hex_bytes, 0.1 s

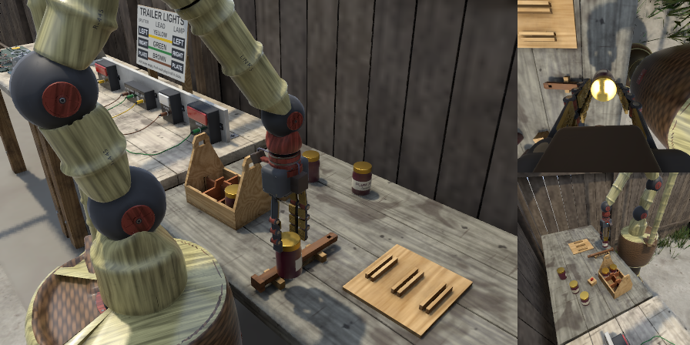R 35 611 813, 2 100 -2, -70 0 -71, 53. Camera 767, -2 49 87, 100 5 0

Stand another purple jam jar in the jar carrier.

6B27DA7DA800800800AB0
